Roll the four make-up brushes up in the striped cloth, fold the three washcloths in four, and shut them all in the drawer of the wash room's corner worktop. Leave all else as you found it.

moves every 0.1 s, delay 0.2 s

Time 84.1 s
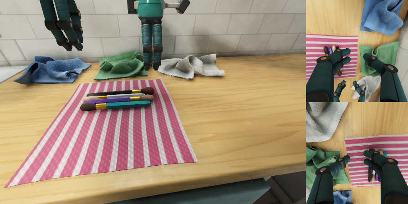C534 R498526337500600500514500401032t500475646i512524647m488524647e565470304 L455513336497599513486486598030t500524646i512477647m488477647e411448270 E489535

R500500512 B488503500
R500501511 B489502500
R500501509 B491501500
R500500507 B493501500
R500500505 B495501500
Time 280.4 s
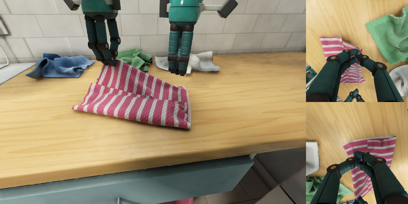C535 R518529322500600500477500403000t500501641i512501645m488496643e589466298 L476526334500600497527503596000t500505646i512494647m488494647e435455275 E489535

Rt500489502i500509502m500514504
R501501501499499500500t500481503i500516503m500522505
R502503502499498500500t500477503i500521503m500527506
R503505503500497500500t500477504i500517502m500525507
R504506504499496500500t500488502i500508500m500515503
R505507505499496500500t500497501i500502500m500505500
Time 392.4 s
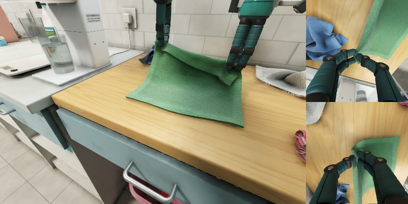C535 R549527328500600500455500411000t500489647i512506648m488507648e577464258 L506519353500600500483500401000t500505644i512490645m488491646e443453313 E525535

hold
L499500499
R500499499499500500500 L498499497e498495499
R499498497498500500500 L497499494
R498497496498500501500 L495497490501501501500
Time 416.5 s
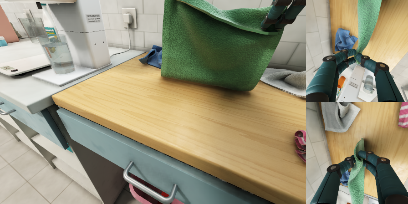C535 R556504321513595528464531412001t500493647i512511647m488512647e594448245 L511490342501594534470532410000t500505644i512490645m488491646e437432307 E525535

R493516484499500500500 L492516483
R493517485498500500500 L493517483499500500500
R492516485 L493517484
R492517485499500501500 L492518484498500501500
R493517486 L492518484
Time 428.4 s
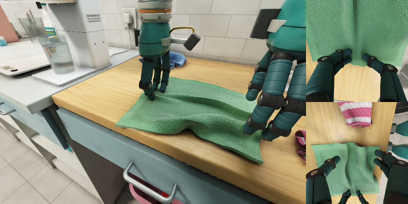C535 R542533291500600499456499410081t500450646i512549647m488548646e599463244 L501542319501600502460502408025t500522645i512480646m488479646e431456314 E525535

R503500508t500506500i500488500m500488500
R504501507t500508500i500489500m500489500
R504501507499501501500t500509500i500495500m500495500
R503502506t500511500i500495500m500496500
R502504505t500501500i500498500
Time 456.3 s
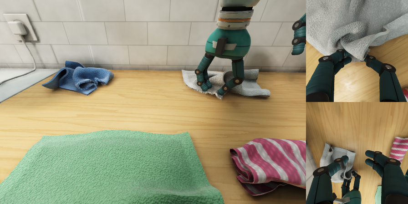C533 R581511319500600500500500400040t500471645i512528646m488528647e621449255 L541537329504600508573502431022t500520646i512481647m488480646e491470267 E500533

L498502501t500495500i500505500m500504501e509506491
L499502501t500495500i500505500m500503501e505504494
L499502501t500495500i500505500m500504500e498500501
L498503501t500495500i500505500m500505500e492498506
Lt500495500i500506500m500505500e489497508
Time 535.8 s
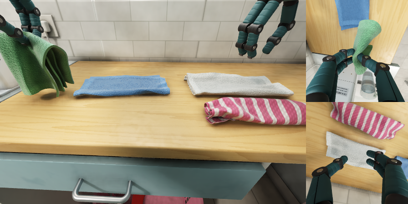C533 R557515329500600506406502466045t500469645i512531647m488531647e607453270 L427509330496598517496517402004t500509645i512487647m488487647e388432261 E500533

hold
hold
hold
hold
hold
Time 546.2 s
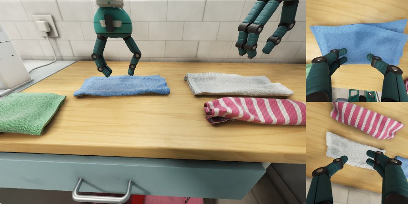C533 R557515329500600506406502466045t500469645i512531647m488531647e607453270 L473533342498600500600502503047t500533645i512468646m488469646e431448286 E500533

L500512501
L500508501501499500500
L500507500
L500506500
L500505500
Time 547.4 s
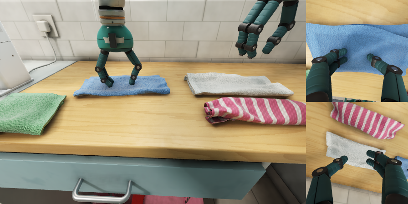C533 R557515329500600505406502466045t500469645i512531647m488531647e607453270 L473541342498600500600502509047t500533645i512469646m488469646e432453287 E500533

Lt500495500i500505500m500504500
Lt500495500i500505500m500504500
Lt500495500i500505500m500504500
Lt500495500i500505500m500504500
Lt500495500i500505500m500504500
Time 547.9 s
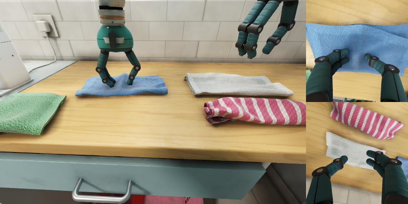C533 R557515329500600505406502466045t500469645i512531647m488531647e607453270 L473541342498600500600502509035t500526645i512475647m488474646e432453287 E500533

Lt500495500i500505500m500504500
Lt500495500i500505500m500504500
Lt500495500i500505500m500504500
Lt500495500i500505500m500504500
Lt500495500i500505500m500504500
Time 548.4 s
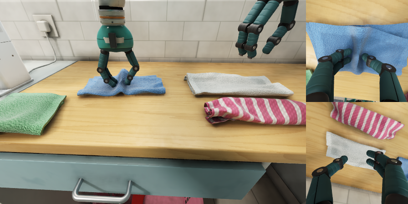C533 R557515329500600506406502466045t500469645i512531647m488531647e607453270 L473541342498600500600502509024t500520646i512480647m488478646e432453287 E500533

Lt500495500i500505500m500504500
Lt500495500i500506500m500504501
Lt500494499i500506499m500504500
Lt500494500i500507500m500505500
Lt500496499i500507499m500506499
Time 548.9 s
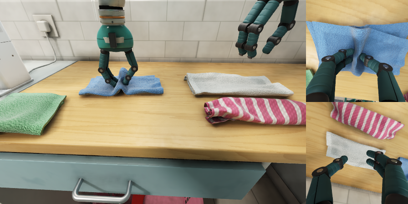C533 R557515329500600506406502466045t500469645i512531647m488531647e607453270 L473541342498600500600502509013t500514646i512486647m488483647e432453287 E500533

Lt500499499i500507499m500506499
Li500503499m500506500
L500503500m500506500
Li500502499m500506500
Lt500498499m500507499
Lt500496498i500504498m500504498
Lt500491497i500508497m500507497
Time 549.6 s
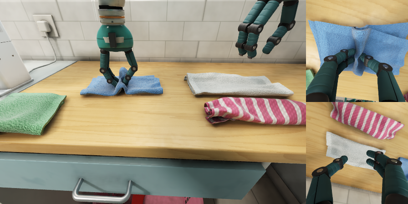C533 R558515329500600506406502466045t500469645i512531647m488531647e607453270 L473541342498600500600502509009t500515646i512489647m488488648e432453287 E500533

Lt500486494i500511495m500511495
Lt500485494i500512495
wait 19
L500501499
L500500499
L500496500
L500491500
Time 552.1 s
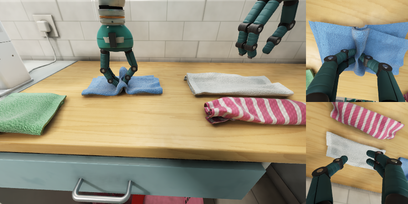C533 R557515329500600506406502466045t500469645i512531647m488531647e607453270 L473541342498600500600502509005t500513645i512490647m488490647e432453287 E500533

L500487499
L500485499
L500484500
L500483500
L500484500
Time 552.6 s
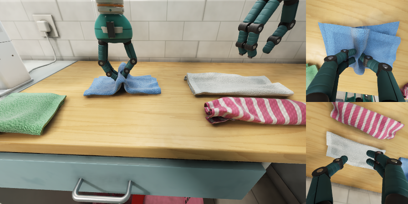C533 R557515329500600506406502466045t500469645i512531647m488531647e607453270 L473535342498600500600502509005t500513645i512491647m488490647e431449287 E500533

L500484500
L499483499500502500500
L499482499500504500500
L499482499500506500500
L499482498501508500500
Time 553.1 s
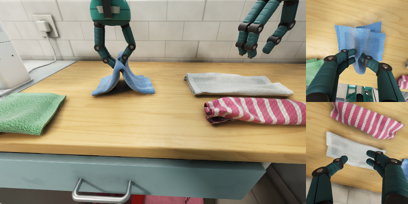C533 R557515329500600506406502466045t500469645i512531647m488531647e607453270 L472525342498600501600502507005t500512645i512491647m488490647e430444285 E500533

L499481498501509500500
L499480498501509500500
L498482497501510500500e496487495
L498484497501511501500
L499488497501513501500
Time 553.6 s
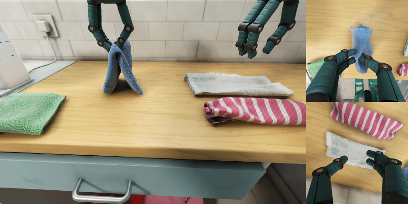C533 R557515329500600506406502466045t500469645i512531647m488531647e607453270 L472515341498600503600502491005t500512645i512491647m488491646e428439283 E500533

L499492497501514501500
L498495497501515501500
L498498497501517502500
L499500497501518502500
L499500496501518502500
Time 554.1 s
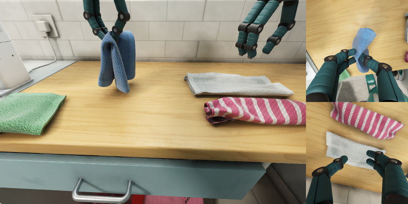C533 R557515329500600506406502466045t500469645i512531647m488531647e607453270 L471509339497600505594504465004t500512645i512491647m488492646e425434281 E500533

L498500496501518502500
L498500496501517502500
L499500496501517502500
L499500497501518502500
L499500496501518502500
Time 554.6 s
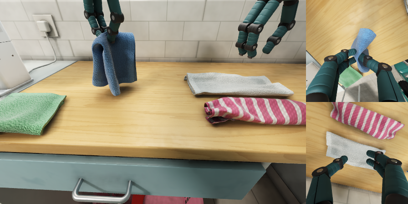C533 R557515329500600506406502466045t500469645i512531647m488531647e607453270 L470509337496600508579508439004t500512645i512491646m488492646e422434280 E500533

L498500496501517502500e495496497
L498500496501518502500
L499499496501518502500
L499499497501517501500
L498500497501517502500
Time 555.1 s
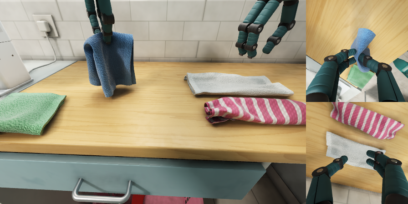C533 R557515329500600506406502466045t500469645i512531647m488531647e607453270 L469509335496599512550513415003t500512645i512491647m488492646e419433279 E500533

L498500496501518502500
L499500496501518502500
L499500496501517502500
L498500496501517502500
L498500497501515501500
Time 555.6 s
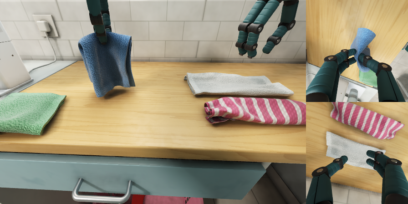C533 R557515329500600506406502466045t500469645i512531647m488531647e607453270 L469509333497599515519516403003t500512645i512491647m488492646e415433278 E500533

L499500498501512501500
L499500499500507501500
L500500499500504501500
hold
hold
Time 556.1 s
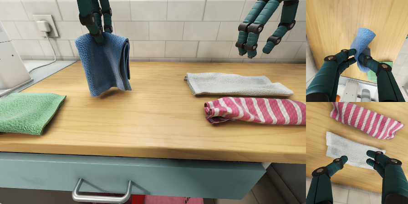C533 R558515329500600506406502466045t500469645i512531647m488531647e607453270 L468509332498599517497517401003t500511645i512491647m488492646e412433277 E500533

hold
hold
hold
hold
hold
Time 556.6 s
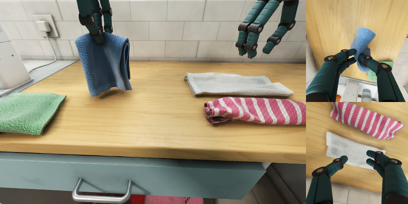C533 R557515329500600506406502466045t500469645i512531647m488531647e607453270 L468509332498598517496517402003t500511645i512491647m488492646e412433277 E500533

hold
Rt500499500i500501500m500501500 L500500498
L500501497501500500500e499496498
R500501501 L500502494e497495497
R500501501500501500500 L500503491502501500500e495496496
R500501501 L500504490502501500500
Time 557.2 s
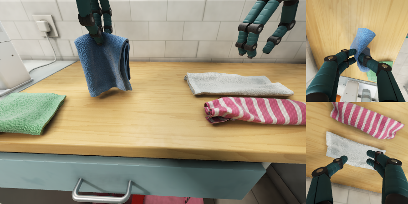C533 R557515329500600505406502466046t500468645i512531647m488531647e607453270 L468509331498598518496518402003t500511645i512491647m488492646e412433277 E500533

R500502501500502500500 L500505489502500500500
R501505502499503501500 L499508488502500500500
R501505503499503501500 L500507488503500500500
R501505503499503500500 L500507487
R501506503499504500500 L500508487502500500500
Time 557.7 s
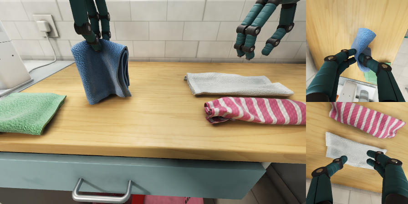C533 R558516330500600505405502468047t500468645i512531647m488531647e607454270 L468512327498598521496521402003t500511645i512491647m488492646e409431275 E500533

R501506504500505500500 L500510488
R501507505500505500500 L500511488502500500500
R502508505499505501500 L500512487
R502508505499506501500 L500512486501501500500
R502507505499506500500 L500513487502501500500
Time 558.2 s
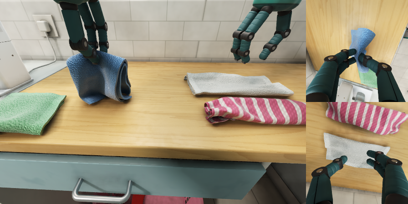C533 R558520332500600504403501477047t500468645i512531647m488531647e605456271 L468517319498597526496526403003t500511645i512491647m488492646e407431274 E500533

R501508505499506500500 L500513487502500500500e501500500
R501508505500506500500 L500513487
R502508505500506501500 L500513487502500500500
R502509505499505501500 L500514487
R501507505499505500500 L501512487502500500500
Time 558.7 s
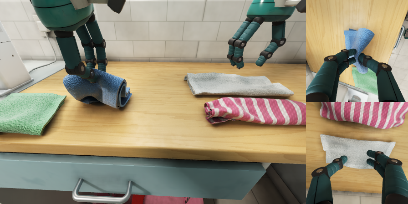C533 R559524335499600502401500488047t500468645i512531647m488531647e603459273 L468524312498596529496529404003t500511645i512491647m488492646e407432274 E500533

R501506504499505500500 L500512487
R501506503500504500500e498500502 L500512487501500500500
R501505503500504500500e498499502 L500511487502500500500
R501503503500503501500 L500510488
R501503503500502501500 L500510488501501500500
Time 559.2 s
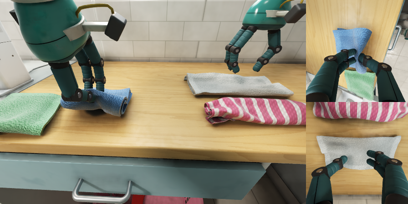C533 R560528337499600501400499497047t500468645i512531647m488531647e602461274 L468531305498595532496532405003t500511645i512491647m488492646e407435276 E500533

R501503502499502500500 L500511488501501500500
R500502501 L500510488502500500500
R500501500500501500500 L500509490
R500501500 L500506493e504502502
L500503495
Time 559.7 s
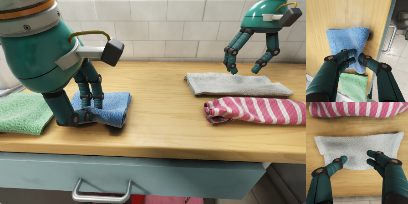C533 R560529338498600500400498502047t500468645i512531647m488531647e601461275 L468536298498594535496535406003t500511645i512491647m488492646e408439278 E500533

L500501498501500500500
hold
hold
L500500500
hold
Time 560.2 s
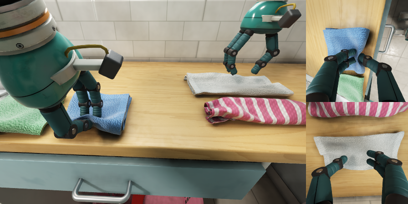C533 R560530338498600500400498502047t500468645i512531647m488531647e601461275 L468538296498593536496536407003t500511645i512491647m488492646e408440278 E500533

hold
R500500501
R500499501
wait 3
R501501500 L500500499498500500500t500491496i500508497m500506497
R500503500 L500499499497500500500t500503499i500496499m500495499
R500506501 L500498498497500500500t500516500i500483500m500482500
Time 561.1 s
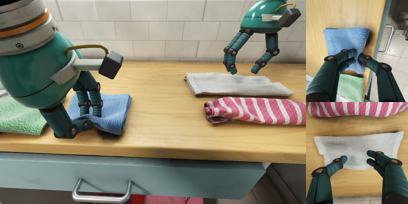C533 R560530339498600500400498502047t500468645i512531647m488531647e600461275 L468538296498593536496536407003t500511645i512491647m488492646e408440278 E500533

R499510501 L500499498497500500500t500520501i500479500m500478501
R500513501 L500499498497500500500t500518501i500481500m500480501
R500514501 L500499498497500500500t500509500i500490500m500490500
R499513501 L500499498497500500500
R499512501 L500499498497500500500
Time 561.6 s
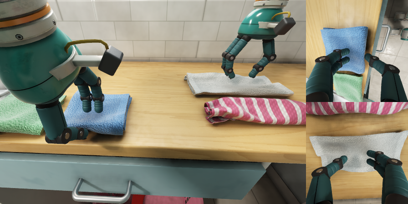C533 R560534339498600500400498502047t500468645i512531647m488531647e600464276 L468538295498595531496531405041t500530646i512472647m488472647e408439278 E500533

R500510501 L500498499497500500500
R500507500 L500499498497500500500
R500505500 L500499498497500500500m500501500
R500504500 L500499498498500500500
R500503500 L500498499498500500500
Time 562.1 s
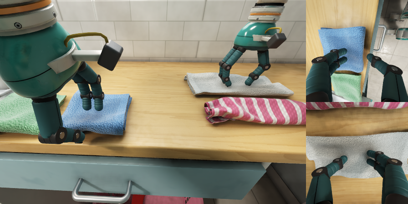C533 R560540340498600500400498502047t500468645i512531647m488531647e599467276 L468537294498597525496525403048t500533645i512468647m488468647e407438277 E500533

L500496499
R500502500 L500492500498500500500
Rt500499501 L500490500498500500500
L500493500
hold
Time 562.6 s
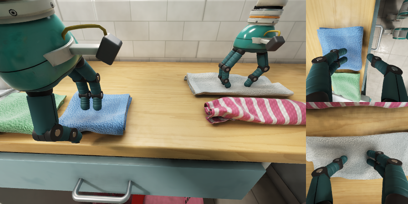C533 R560541340498600500400498502047t500468645i512531646m488531647e599467276 L468536293498598522496522403047t500533645i512468647m488469647e407436276 E500533

hold
Rt500504500i500496500m500496500 L500491500498500500500
Rt500505500i500495500m500495500 L500483500496500500500
Rt500506500m500495500 L499480501496500500500
Rt500506500i500495500m500495500 L497481501e495488491
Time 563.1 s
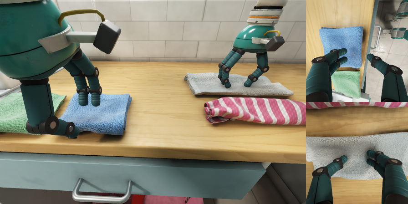C533 R560541340498600500400498502046t500468646i512531646m488531647e599467277 L468532293498598519496519402047t500533645i512468647m488469647e406434275 E500533

R500502500t500506500i500495500m500495500 L493483503499499500500e492488490
Rt500506500m500495500 L489485505500499499500
Rt500506500i500495500m500495500 L486486507501499499500
Rt500506500m500495500 L485485508502499500500
Rt500506500i500495500m500495500 L485486508502499500500
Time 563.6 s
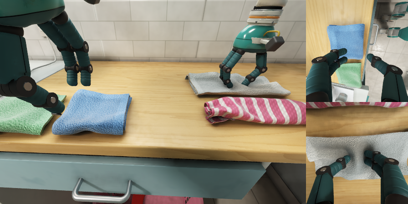C533 R560541340498600500400498502032t500476646i512524646m488524647e599467277 L465522294499599516497516401047t500533645i512468647m488469647e401429270 E500533

Rt500506500i500495500m500495500 L485487508503499499500
Rt500506500i500495500m500495500 L487488507
Rt500506499i500495500m500494500 L489490506502499500500
Rt500507499i500495500m500494500 L493494504
Ri500495500m500494499 L497497502
